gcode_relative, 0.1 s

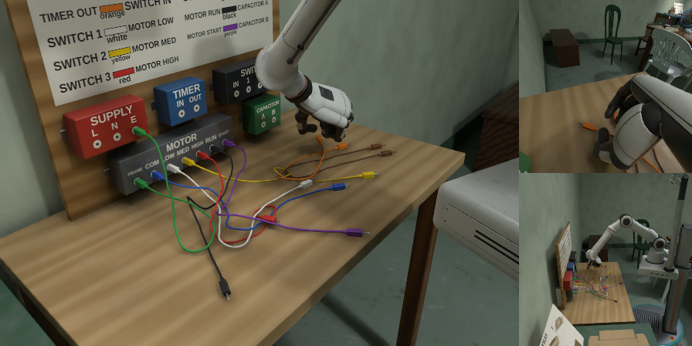R 687 42 43, 45 -17 -88, -35 -94 0, 10, tips 24 44 154, 25 90 156, 9 62 105, -14 57 94, -30 55 85. Base. Camera -189 637 497, 79 -37 -48, -44 -90 -4

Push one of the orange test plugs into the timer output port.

G91 G1 X7.9 Y-2.7 Z-3.8 A0.0 B0.0 C-1.0 S9.8
